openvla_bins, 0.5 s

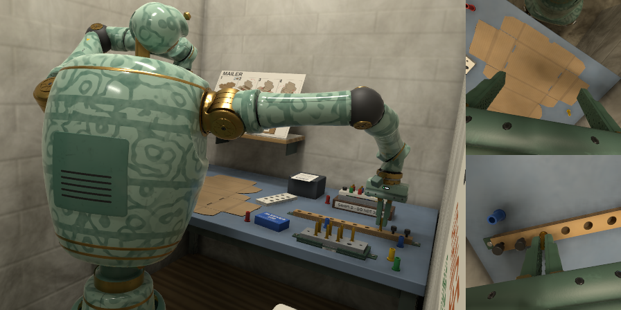R 438 195 1083, -8 98 18, -85 -16 49, 7. L -175 -126 1220, -7 98 18, -97 -11 21, 110. Base. Camera 1203, 7 -98 -18

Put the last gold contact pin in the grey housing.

130 104 124 128 128 128 0 128 128 128 128 128 128 255 128 128 128
